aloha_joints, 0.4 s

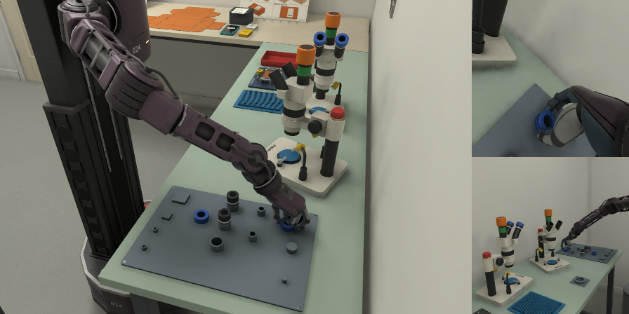R joints 81 43 -120 66 64 -23 51, 617 -289 16, 0 0 -100, 100 0 0, 29, tips 12 17 104, 21 58 105, 6 60 105, -8 34 50, -18 34 46. Torso joints 687. Base. Camera 673 -917 651, -23 78 -59, 96 29 0
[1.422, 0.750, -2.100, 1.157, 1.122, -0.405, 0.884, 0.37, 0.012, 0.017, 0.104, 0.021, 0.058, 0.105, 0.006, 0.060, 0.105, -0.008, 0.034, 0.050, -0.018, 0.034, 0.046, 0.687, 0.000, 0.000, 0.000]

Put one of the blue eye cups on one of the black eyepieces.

[1.463, 0.771, -2.106, 1.193, 1.176, -0.419, 0.815, 0.19, 0.014, 0.035, 0.100, 0.019, 0.049, 0.103, 0.005, 0.052, 0.103, -0.008, 0.034, 0.049, -0.018, 0.033, 0.044, 0.687, 0.000, 0.000, 0.000]
